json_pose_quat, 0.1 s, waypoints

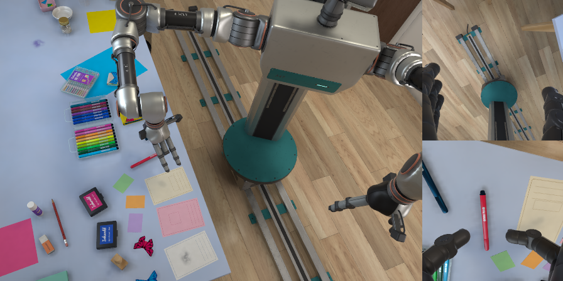R 455 -462 89, 2 3 -100, 68 74 4, 42, tips 0 -37 136, 23 100 131, 0 23 130, -23 100 131. L 661 129 368, 0 0 -100, 0 -100 0, 126, tips 0 76 145, 23 -74 147, 0 -74 147, -23 -74 147. Base. Camera 1004 -279 1115, -52 0 -86, -19 98 11
{"right": {"position": [0.455, -0.462, 0.089], "rotation": [0.006, 0.363, 0.932, 0.018], "gripper": 0.042, "thumb": [0.000, -0.037, 0.136], "index": [0.023, 0.100, 0.131], "middle": [0.000, 0.023, 0.130], "ring": [-0.023, 0.100, 0.131]}, "left": {"position": [0.661, 0.129, 0.368], "rotation": [0.000, 1.000, 0.000, 0.000], "gripper": 0.126, "thumb": [0.000, 0.076, 0.145], "index": [0.023, -0.074, 0.147], "middle": [0.000, -0.074, 0.147], "ring": [-0.023, -0.074, 0.147]}, "base": [0.000, 0.000, 0.000]}

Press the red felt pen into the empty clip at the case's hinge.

{"right": {"position": [0.446, -0.468, 0.061], "rotation": [0.006, 0.375, 0.927, 0.019], "gripper": 0.029, "thumb": [0.000, -0.026, 0.129], "index": [0.023, 0.103, 0.129], "middle": [0.000, 0.020, 0.131], "ring": [-0.023, 0.103, 0.129]}}
